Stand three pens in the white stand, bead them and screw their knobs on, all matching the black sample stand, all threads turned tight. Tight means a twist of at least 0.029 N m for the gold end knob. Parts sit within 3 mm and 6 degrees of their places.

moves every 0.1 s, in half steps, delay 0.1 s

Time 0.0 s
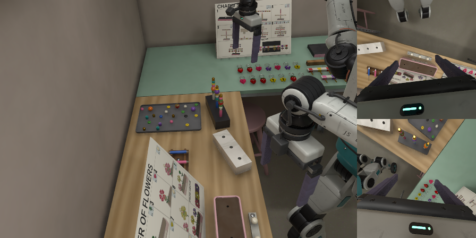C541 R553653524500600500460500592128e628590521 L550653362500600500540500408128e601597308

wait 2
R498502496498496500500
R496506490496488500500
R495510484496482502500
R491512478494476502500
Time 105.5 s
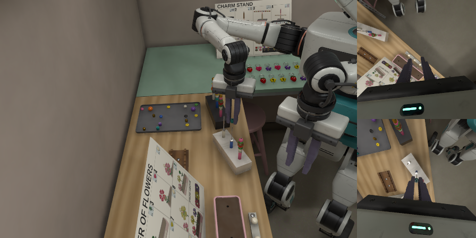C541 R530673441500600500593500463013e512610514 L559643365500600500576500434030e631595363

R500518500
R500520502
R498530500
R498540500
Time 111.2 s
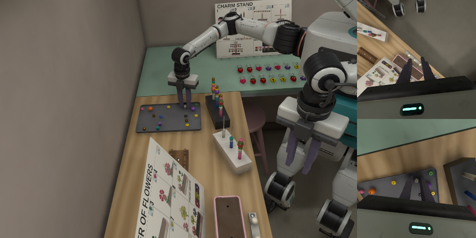C541 R487713517500600500593500463025e546635562 L559643365500600500576500434030e631595363

hold
hold
hold
hold
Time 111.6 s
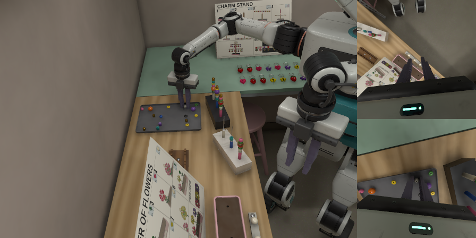C541 R487713517500600500593500464014e546635562 L559643365500600500576500434030e631595363

hold
R500488500
R500468498
R509452486500498500500e498504498
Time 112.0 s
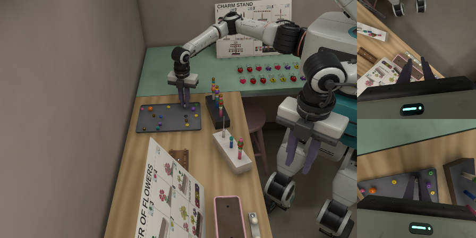C541 R487709517500600500593500464014e546635563 L558643365500600500575500434030e631595363

R521442465500492498500e494504496
R532442443500484498500e486500491
R541448427500480500500
R545454420500478500500
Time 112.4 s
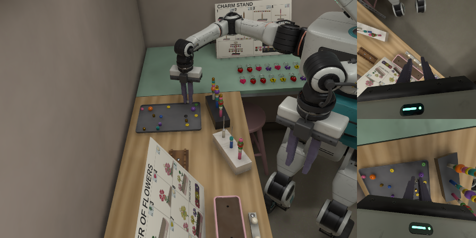C541 R494697505499600500596501474014e544635561 L559643365500600500575500434030e631595363

R545454418500478498500
R545454416500478498500
R547456416500478498500
R547456418500478498500
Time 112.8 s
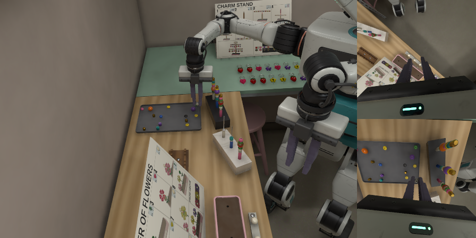C541 R504687487500600501600500490014e535630555 L559643365500600500576500434030e631595363

R545454418498478498500
R545454418498478498500
R547456418498476500500
R547460418498474500500
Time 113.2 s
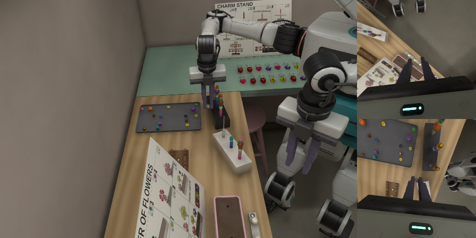C541 R514677469500600500600500508014e523623542 L558643365500600500576500434030e631595363

R545466418500476498500e457456426
R545474416500478498500
R547480414498480500500
R545488424498482500500
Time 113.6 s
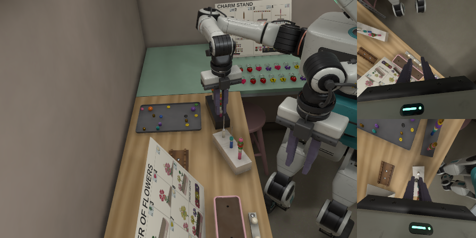C541 R524671451500600501597500525014e515613524 L558643365500600500576500434030e631596363

R532494443498486500500
R519498467498492498500
R507500486
R500500498
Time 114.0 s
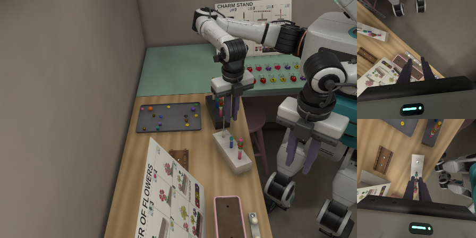C541 R529670442500600500595500532014e512610515 L558643365500600500575500434030e631596363

hold
hold
hold
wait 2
R504510494
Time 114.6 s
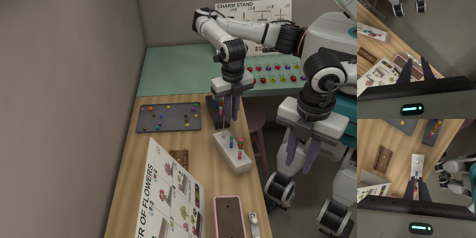C541 R529670442500600500595500532014e512610515 L559643365500600500575500434030e631596363

R506520488
R504522490
R502520496
R500518500
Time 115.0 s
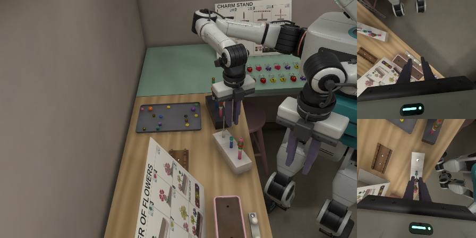C541 R530674440500600500595500532014e512611513 L559643365500600500576500434030e631596363

R500520502e500502504
R500532502e500504502
R500546500e498512502
R500552500e498514496
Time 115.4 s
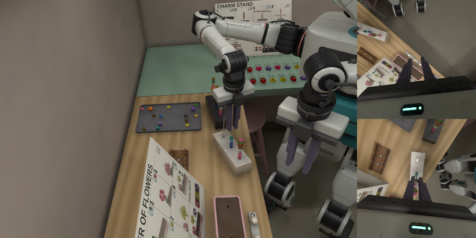C541 R530682441500600500595499532014e511613513 L559643365500600500575500434030e631596363

R500548500
R500532500
R500516500
hold
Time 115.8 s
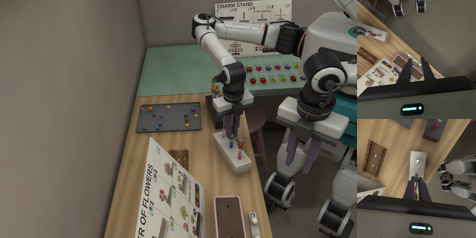C541 R530689441500600500595500532014e511615513 L559643365500600500576500434030e631596363

hold
hold
R500500500500500500512
hold
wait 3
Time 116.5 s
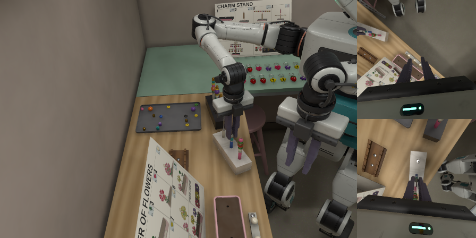C541 R530689441500600500595500532025e511615513 L559643365500600500575500434030e631596363

hold
R500488500
R500468500
R498442500
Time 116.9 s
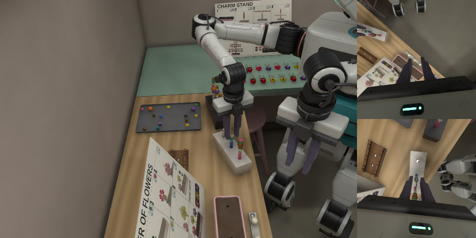C541 R530687441500600500595500532026e511614513 L558643365500600500575500434030e631596363

R498420504
R481424521500502500500
R456454548500504500500
R437486566502508500500
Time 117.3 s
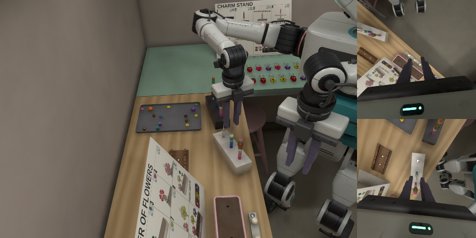C541 R527672444500600499595500531026e513612520 L559643365500600500576500434030e631596363

R431510573502508500500
R433530572500508500500
R437546568500508500500
R442556564502508502500
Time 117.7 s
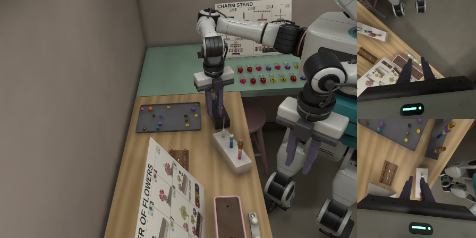C541 R513676460501600499597499525026e519620536 L559643365500600500575500434030e631596363

R444564560502506502500
R446568558502506502500
R446568558500506500500
R446566558500506500500
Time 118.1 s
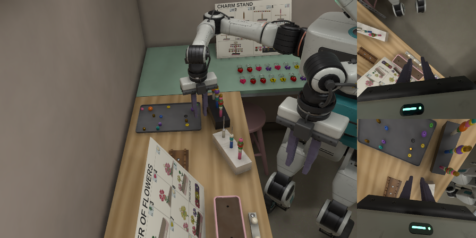C541 R500690473501600500598499520026e525625545 L559643365500600500576500434030e631596363

R448566556500506502500
R456558548500506502500
R467540535
R479524521500502502500
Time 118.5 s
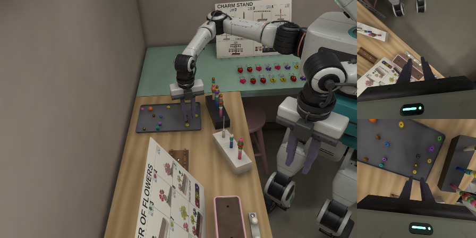C541 R490703484501600500599499516026e528626548 L558643365500600500575500434030e631596363

hold
hold
hold
hold
